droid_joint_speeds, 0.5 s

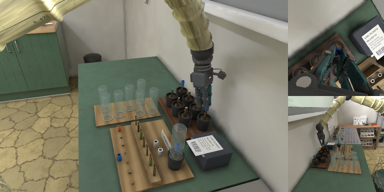R joints 123 33 12 79 -53 -50 -75, 840 -536 154, 0 -21 -98, -100 0 0, 15. Torso joints 720. Base. Camera 133 -760 644, 66 51 -55, 62 -79 1

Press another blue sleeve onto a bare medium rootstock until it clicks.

[-0.10, -0.01, 0.00, -0.04, 0.00, 0.06, 0.00, 1.00, 0.000, 0.000, 0.000, 0.000]
